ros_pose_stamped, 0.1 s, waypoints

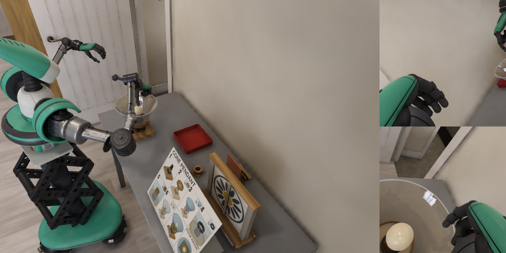R 479 -192 281, 0 2 -100, 89 46 1, 48, tips 15 4 124, 15 89 126, 6 43 74, -10 42 64, -21 39 59. L 508 264 338, 37 -52 -77, -45 63 -63, 35, tips 15 -22 124, 21 -72 125, 4 -72 125, -12 -72 121, -28 -75 109. Base. Camera -185 -1209 1141, 54 52 -66, 71 -71 2
right_pose: {position: {x: 0.4794, y: -0.1920, z: 0.2808}, orientation: {x: -0.521, y: -0.853, z: -0.009, w: 0.003}}
right_gripper: {position: 0.0476}
right_thumb: {thumb_x: 0.0149, thumb_y: 0.0038, thumb_z: 0.1242}
right_index: {index_x: 0.0151, index_y: 0.0893, index_z: 0.1256}
right_middle: {middle_x: 0.0064, middle_y: 0.0434, middle_z: 0.0737}
right_ring: {ring_x: -0.0099, ring_y: 0.0416, ring_z: 0.0644}
right_little: {little_x: -0.0211, little_y: 0.0389, little_z: 0.0589}
left_pose: {position: {x: 0.5076, y: 0.2636, z: 0.3380}, orientation: {x: -0.287, y: 0.897, z: -0.320, w: 0.102}}
left_gripper: {position: 0.0350}
left_thumb: {thumb_x: 0.0152, thumb_y: -0.0220, thumb_z: 0.1240}
left_index: {index_x: 0.0211, index_y: -0.0722, index_z: 0.1249}
left_middle: {middle_x: 0.0043, middle_y: -0.0718, middle_z: 0.1250}
left_ring: {ring_x: -0.0122, ring_y: -0.0720, ring_z: 0.1213}
left_little: {little_x: -0.0277, little_y: -0.0748, little_z: 0.1092}
base: {forward: 0.0000, left: 0.0000, turn_left: 0.000}

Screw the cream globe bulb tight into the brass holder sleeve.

right_pose: {position: {x: 0.4814, y: -0.2222, z: 0.2950}, orientation: {x: -0.523, y: -0.852, z: -0.007, w: 0.003}}
right_gripper: {position: 0.0474}
right_thumb: {thumb_x: 0.0143, thumb_y: 0.0035, thumb_z: 0.1242}
right_index: {index_x: 0.0149, index_y: 0.0888, index_z: 0.1256}
right_middle: {middle_x: 0.0064, middle_y: 0.0432, middle_z: 0.0732}
right_ring: {ring_x: -0.0100, ring_y: 0.0417, ring_z: 0.0635}
right_little: {little_x: -0.0211, little_y: 0.0389, little_z: 0.0597}
left_pose: {position: {x: 0.5074, y: 0.2634, z: 0.3380}, orientation: {x: -0.287, y: 0.898, z: -0.318, w: 0.103}}
left_gripper: {position: 0.0348}
left_thumb: {thumb_x: 0.0153, thumb_y: -0.0214, thumb_z: 0.1240}
left_middle: {middle_x: 0.0033, middle_y: -0.0720, middle_z: 0.1250}
left_ring: {ring_x: -0.0121, ring_y: -0.0719, ring_z: 0.1212}
base: {forward: 0.0000, left: -0.0004, turn_left: 0.000}
